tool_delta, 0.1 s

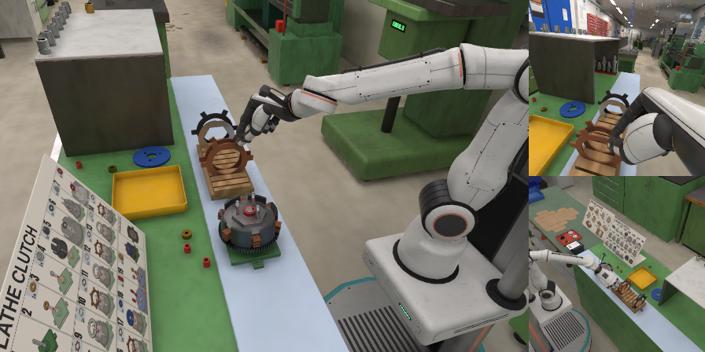R -45 518 885, -52 86 -1, -23 -13 96, 0, tips 22 59 176, 23 77 177, 9 62 94, -14 58 83, -31 58 75. Base. Camera 1498, 2 59 81, 100 -4 0

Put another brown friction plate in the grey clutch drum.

R503500494500500500501t504532485i506470485m500500497r500501498l500501499 B500500500
